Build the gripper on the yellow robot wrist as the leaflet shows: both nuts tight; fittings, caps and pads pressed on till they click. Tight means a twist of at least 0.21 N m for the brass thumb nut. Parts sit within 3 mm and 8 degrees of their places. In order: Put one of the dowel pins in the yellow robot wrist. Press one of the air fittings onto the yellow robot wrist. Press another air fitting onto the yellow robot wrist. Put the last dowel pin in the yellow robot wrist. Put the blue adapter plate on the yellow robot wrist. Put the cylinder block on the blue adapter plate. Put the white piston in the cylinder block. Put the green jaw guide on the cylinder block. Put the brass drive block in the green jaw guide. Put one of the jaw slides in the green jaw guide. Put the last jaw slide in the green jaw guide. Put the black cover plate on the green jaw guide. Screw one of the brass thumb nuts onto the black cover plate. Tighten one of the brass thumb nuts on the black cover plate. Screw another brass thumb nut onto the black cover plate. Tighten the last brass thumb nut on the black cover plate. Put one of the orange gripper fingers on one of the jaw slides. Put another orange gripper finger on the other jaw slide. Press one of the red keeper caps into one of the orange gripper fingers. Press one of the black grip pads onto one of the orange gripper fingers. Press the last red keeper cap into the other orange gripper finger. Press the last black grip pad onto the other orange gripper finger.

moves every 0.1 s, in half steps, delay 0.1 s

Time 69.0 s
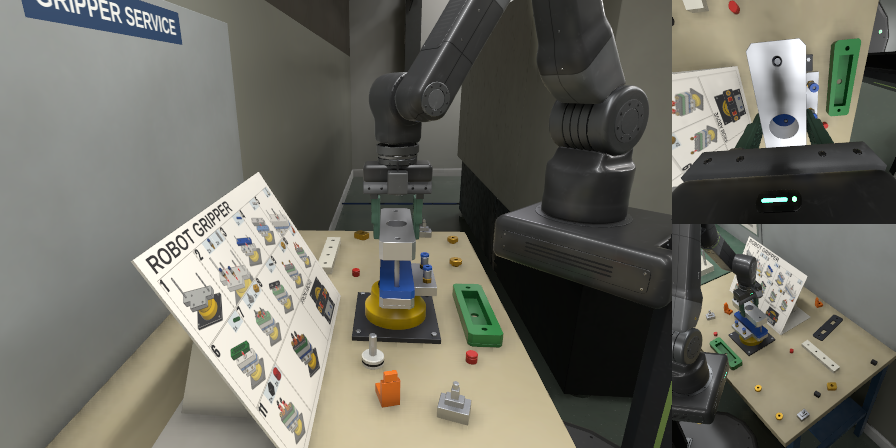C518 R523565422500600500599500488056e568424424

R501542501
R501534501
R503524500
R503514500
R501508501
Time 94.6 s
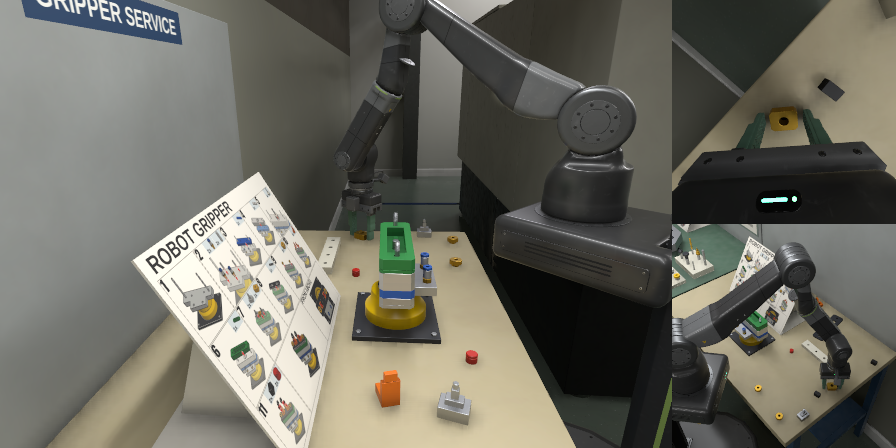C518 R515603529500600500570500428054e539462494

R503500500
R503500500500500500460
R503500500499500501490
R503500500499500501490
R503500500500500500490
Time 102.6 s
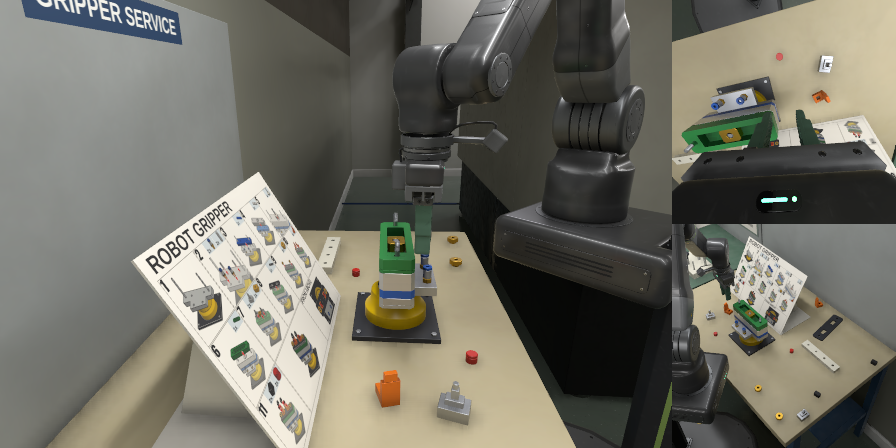C518 R529557389500600501474501403034e578423410

R518560413499512499500
R516568419500512500500
R513578433499512501500
R511584450497510500500
R507576469497506500500
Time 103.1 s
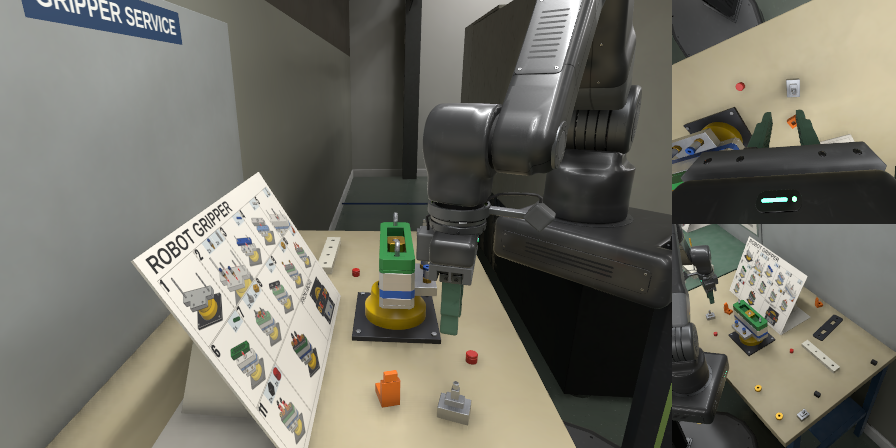C518 R533575365500600501462501407034e573436389

R502560486
R501536499
R501512501
hold
hold
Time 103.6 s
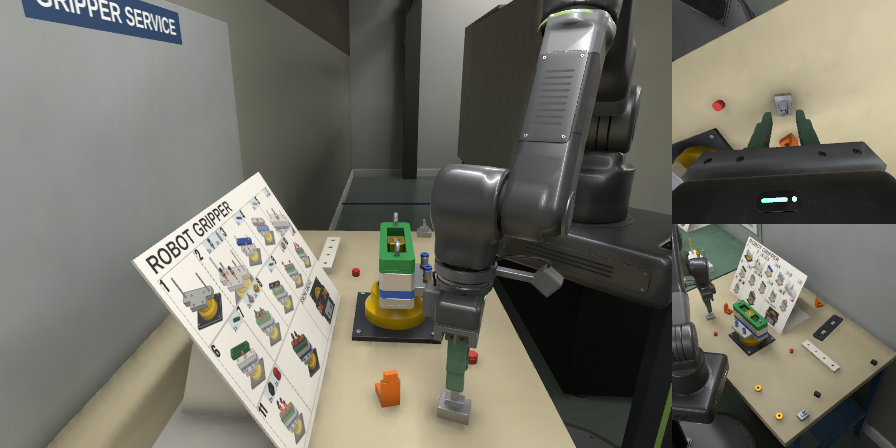C518 R534589360500600500460500408034e569446380

hold
R500500503
hold
R499500504
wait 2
R500500503
R500510503
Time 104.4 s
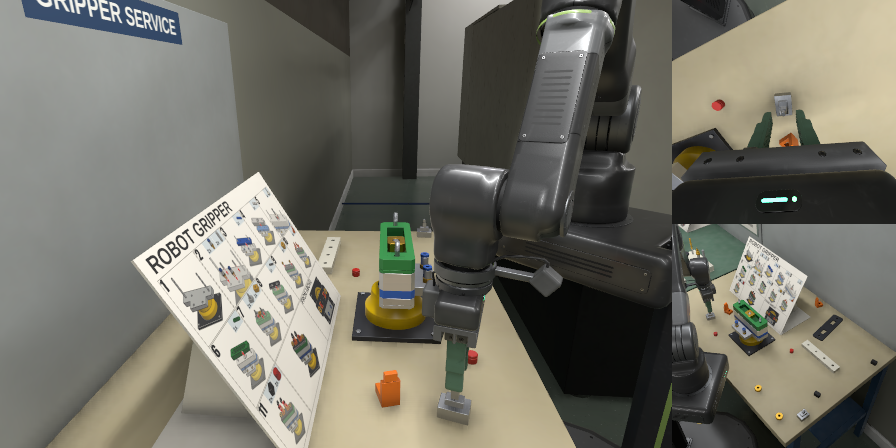C518 R534589361500600500460500408034e569446380

R500522503
R500528503
R500530503
R500530503500500500500
R500526503
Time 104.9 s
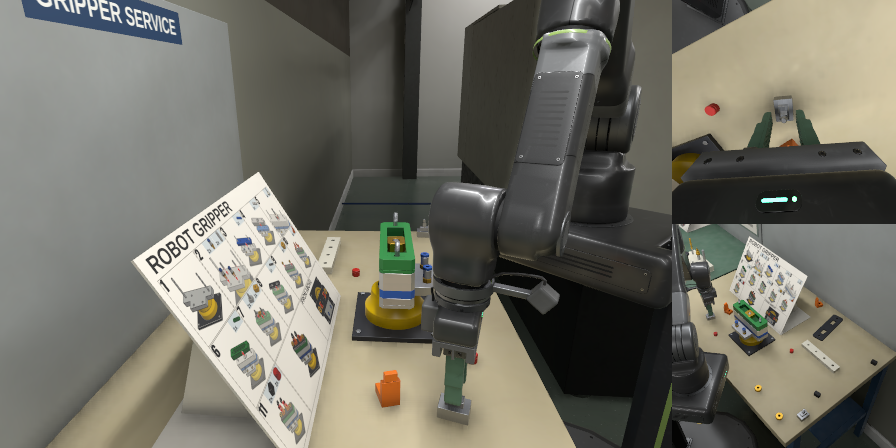C518 R534595361500600500460500408034e567451377

R501514501
hold
R502500504
R500500503500500500466
hold
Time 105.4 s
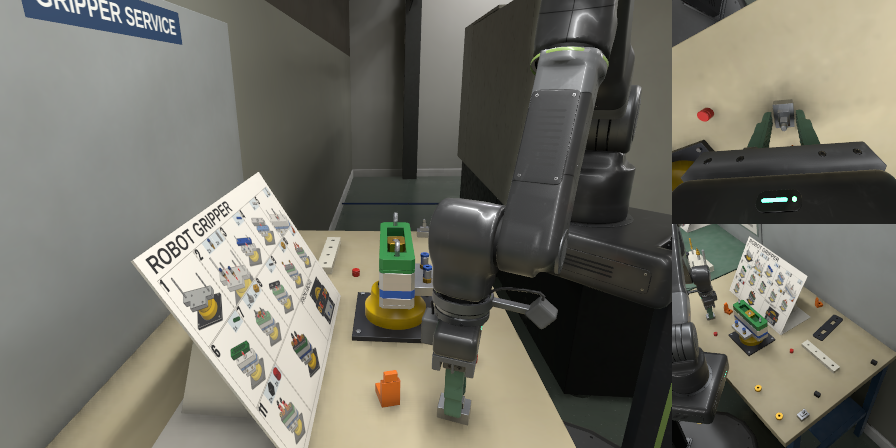C518 R534599361500600500460500408034e565454375

hold
hold
hold
hold
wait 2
R500482506
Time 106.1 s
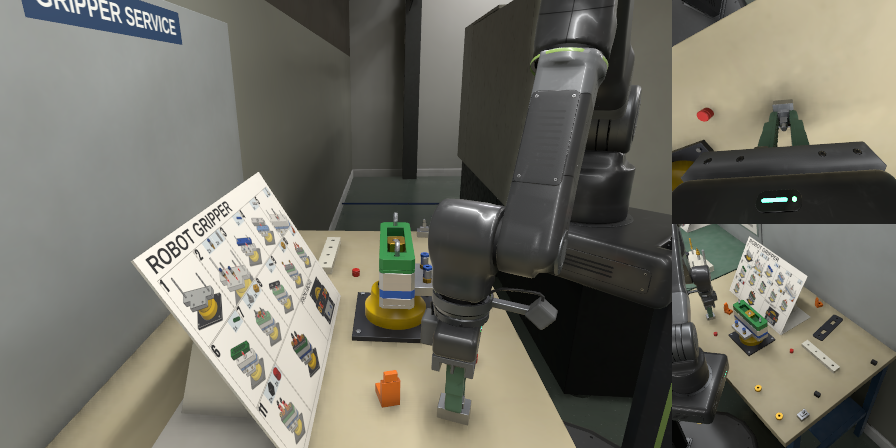C518 R534599361500600500460500408015e565454375

R499462510500504500500
R495440520500516500500
R491426533500528500500
R490422546500534500500
R490428548500536500500
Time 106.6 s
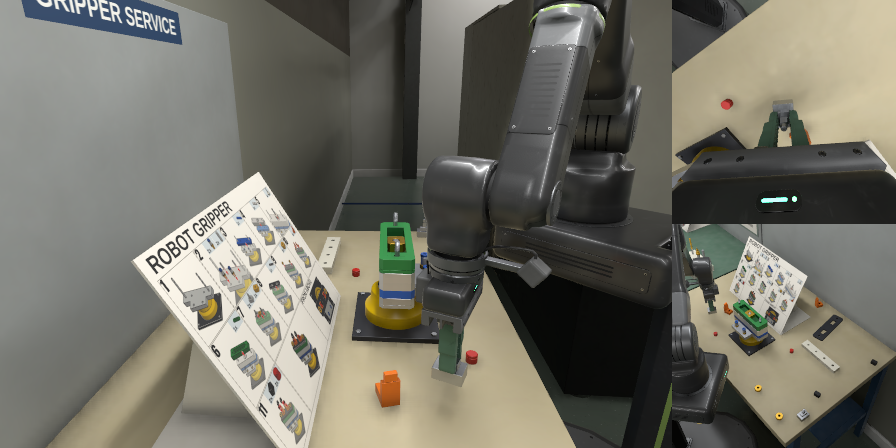C518 R533585366500600500446500416015e568444383

R489434550500536500500
R489438550500536500500
R489440550500538500500
R489440550500538500500
R489442550500536500500
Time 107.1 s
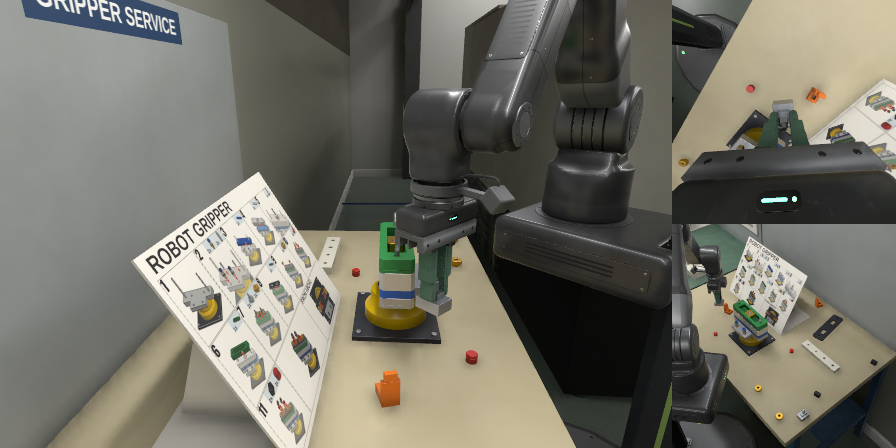C518 R530567380500600500420500440015e573431399

R490442548500536500500
R490442548500536500500
R489442550500536500500
R488444551500538500500
R486446556503538500500
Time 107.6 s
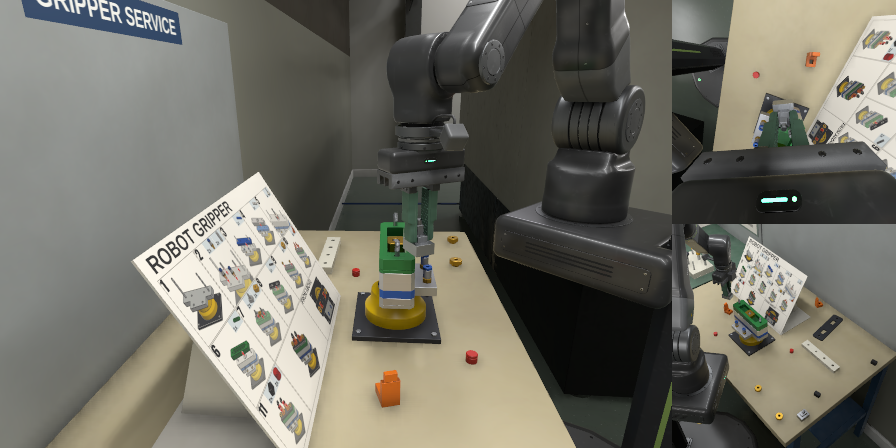C518 R526552393500600499404500471015e579421414

R485454566503536500500
R484470570500536500500
R487514561500536500500
R490554546500532500500
R494566524501520501500
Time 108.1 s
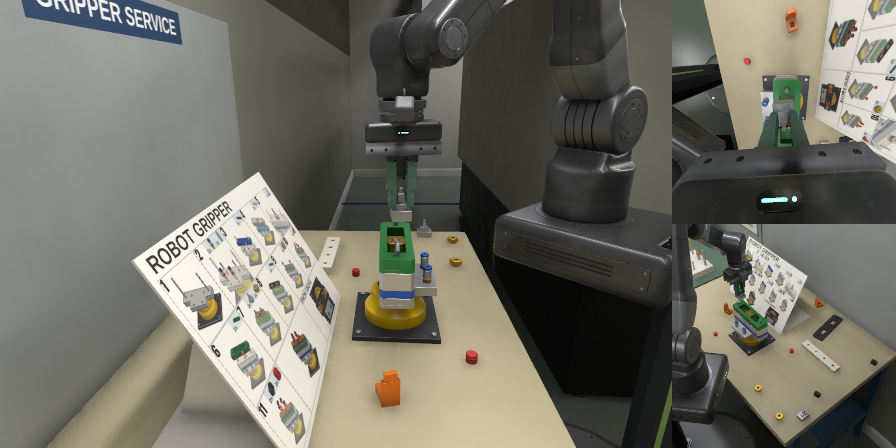C518 R522548410501600500400501507015e582418424

R500554511
R502528504
R503506503
hold
hold
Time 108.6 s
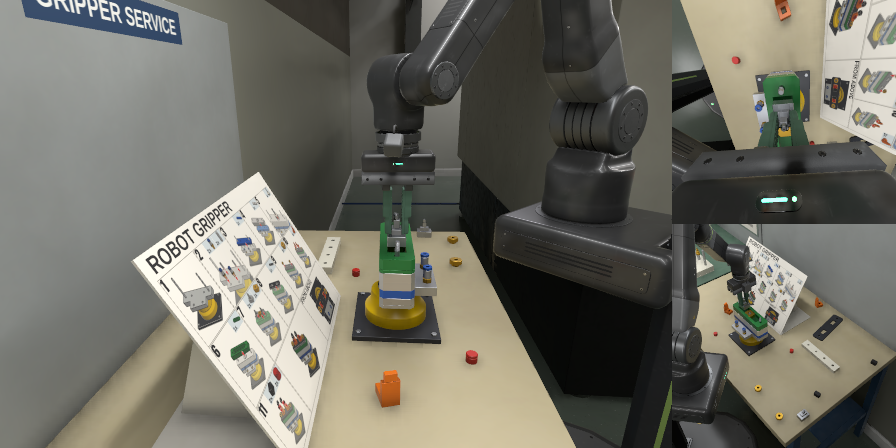C518 R522557412500600500401500512015e573422421

hold
hold
hold
R501498499
hold
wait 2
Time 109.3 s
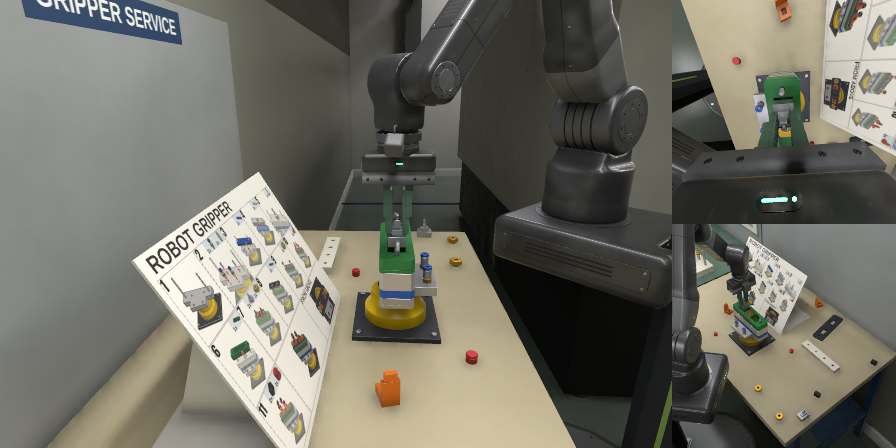C518 R522557411500600500401500512015e573422421

R503500503
R502504504
R500508503
R501510501
R501510501
R501510501
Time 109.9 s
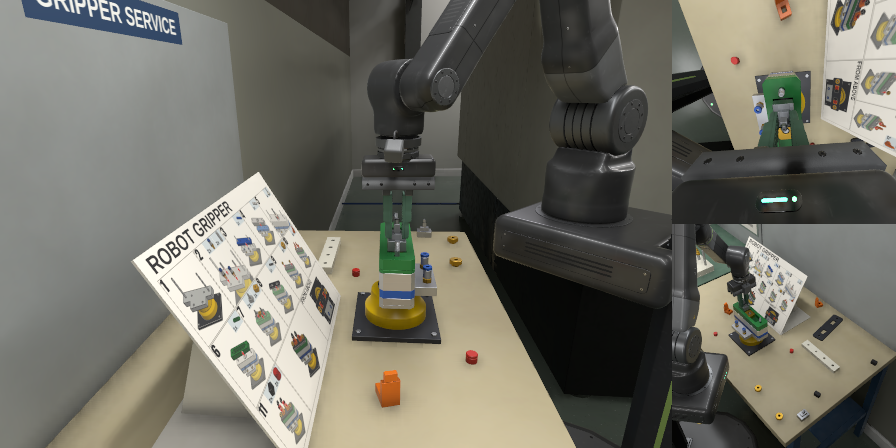C518 R522560412500600500401500512015e572423420

R501508501
R501508501
R501508501
R501510501
R501510501
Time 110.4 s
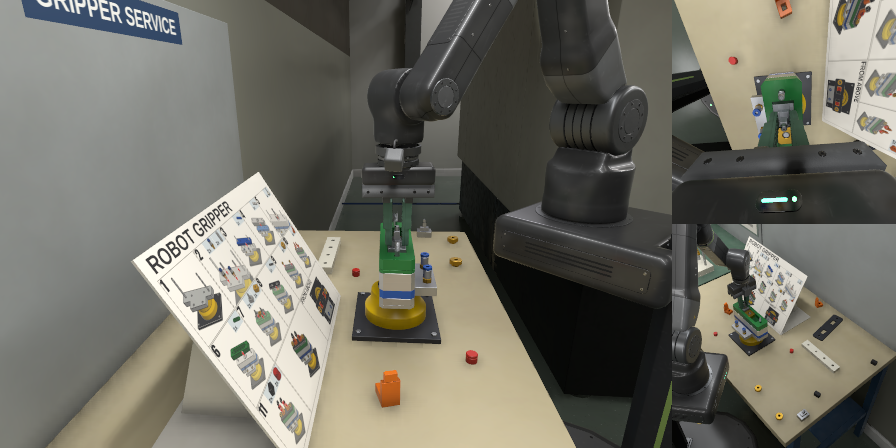C518 R522563412500600500401500512015e569424419

R501506501
hold
R501498501
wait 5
R501500501500500500510
hold
hold
hold
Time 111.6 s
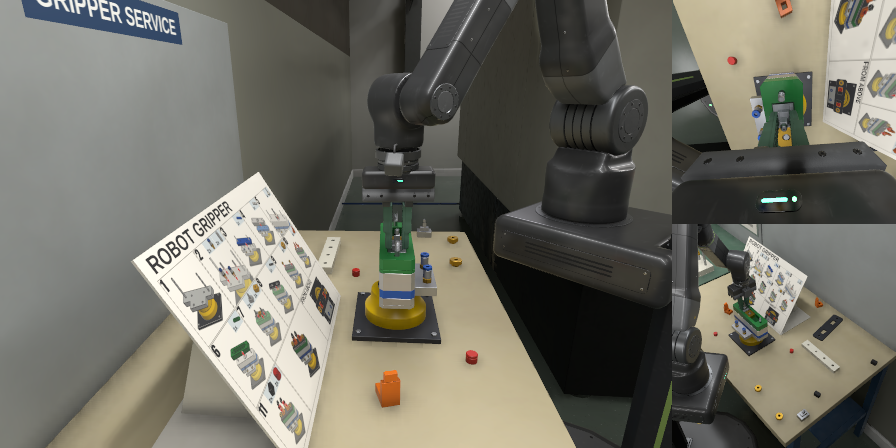C518 R522564412500600500401500512015e568425418

hold
hold
R501492501
R501476501
R501460501
R503448503
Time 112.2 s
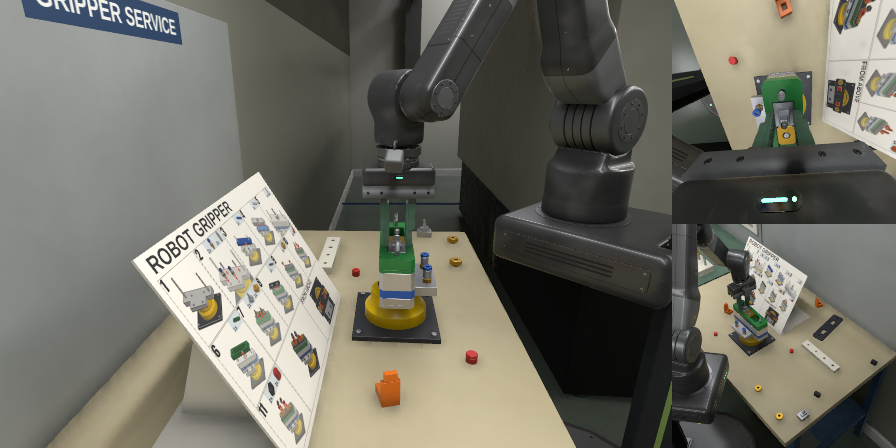C518 R522562412500600500401500512025e570424419

R506444520
R516450550
R525466576499500499514
R529492592
R532514598
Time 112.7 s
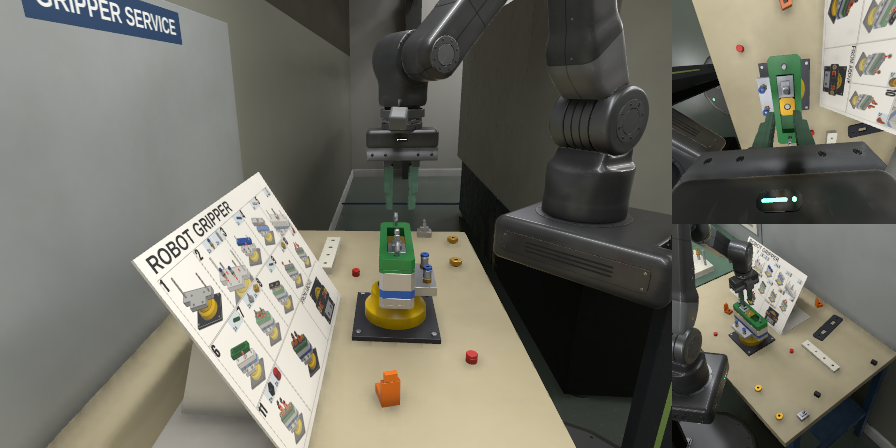C518 R525549421500600500401500512025e581417429

R532524598
R530530597
R530534597
R532536598503502500500
R532536598
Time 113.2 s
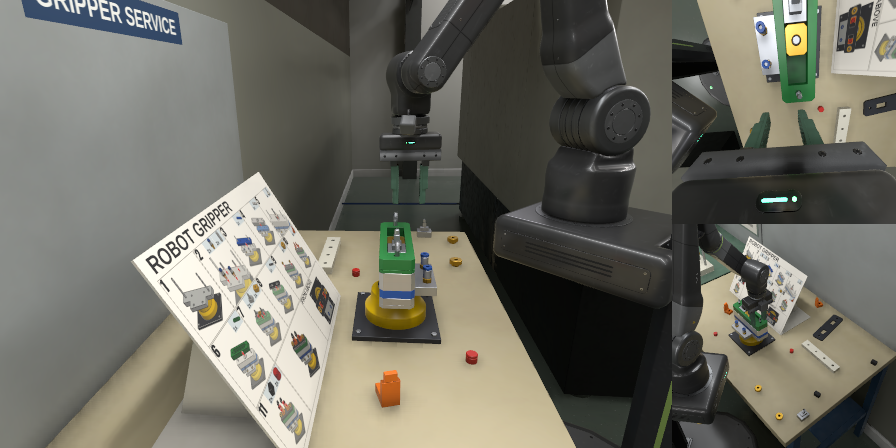C518 R533555448500600499401501512039e579417439

R532536595
R532536595
R530536597
R532536598
R533536597
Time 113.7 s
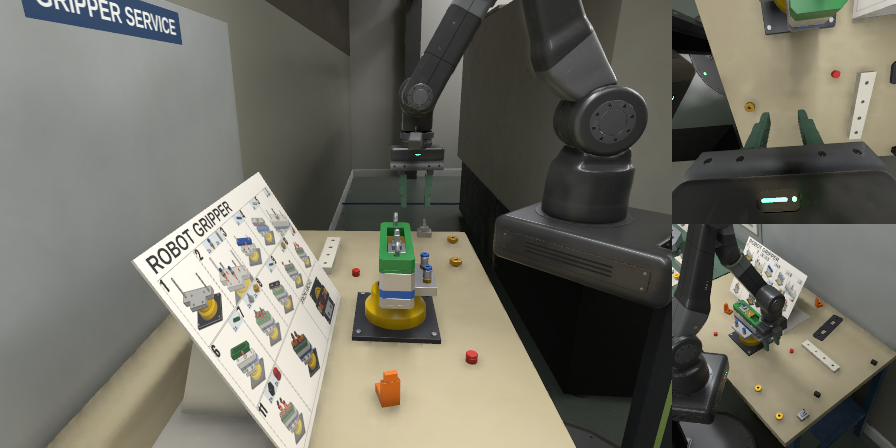C518 R542565474500600499401501513039e570421453

R532536595
R530536597501502501500
R530536597
R530536597
R532536595
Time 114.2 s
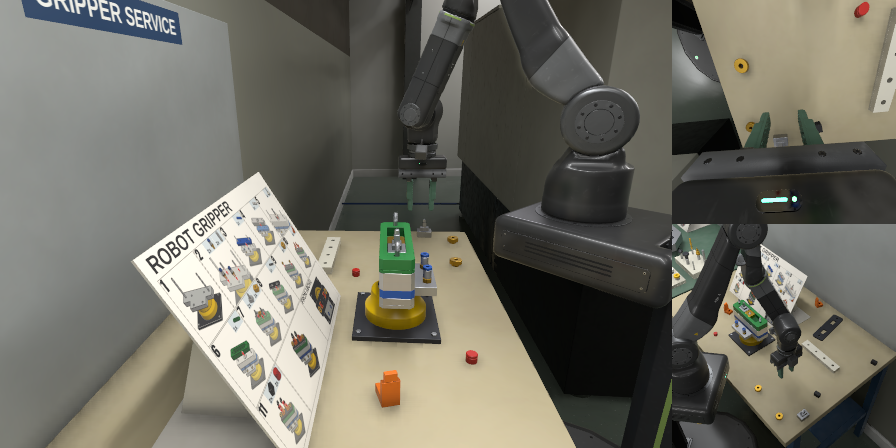C518 R550575501500600499401500514039e564429475

R530536594
R530536591
R527536577
R517534555
R510526531
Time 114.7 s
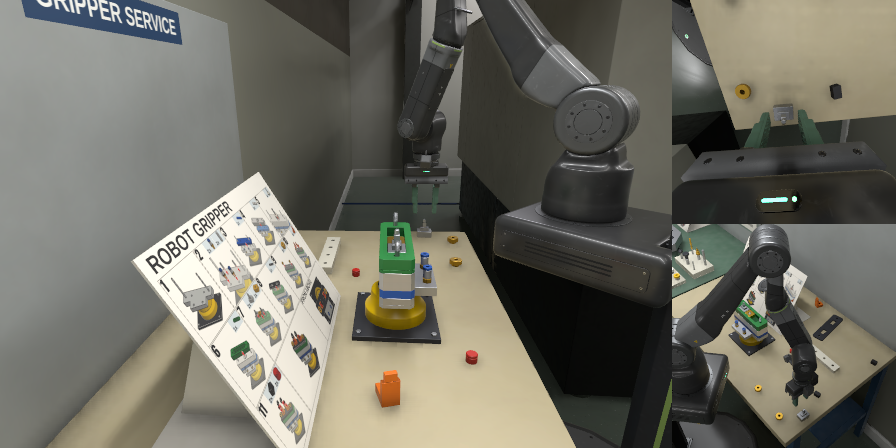C518 R558585525500600499401500514039e565439497

hold
hold
R501498499
hold
R500504500
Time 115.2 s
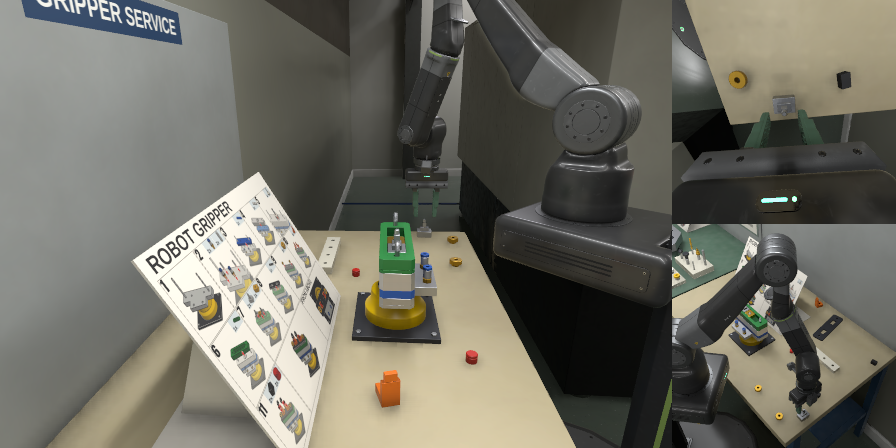C518 R559589529500600500401500514039e564442501

R501512499500502500500
R501520499
R501522499
R500522500
R501522499
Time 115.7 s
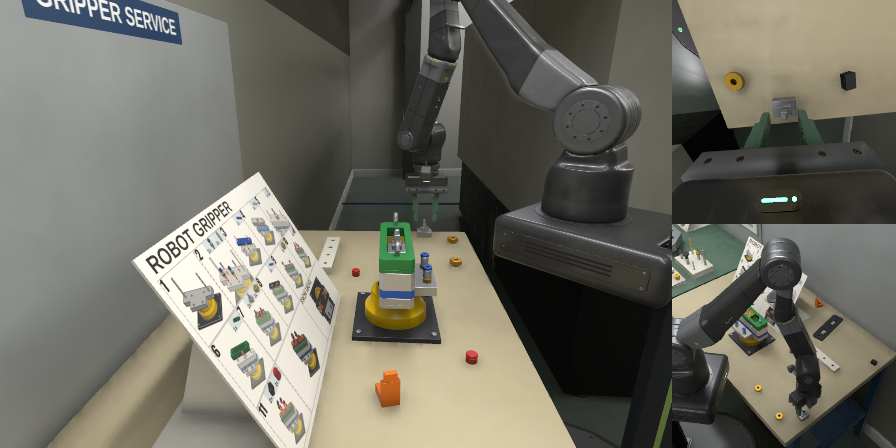C518 R559593529500600500401500515039e562445503

R501522499
R501520499
R501516499
hold
hold
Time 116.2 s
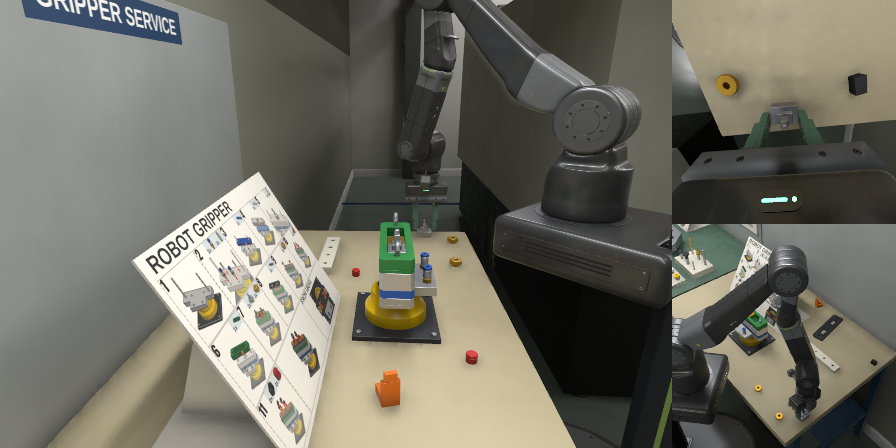C518 R559599529500600500401500515039e559450506

R501500499500500500461
hold
hold
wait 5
R503498497
hold
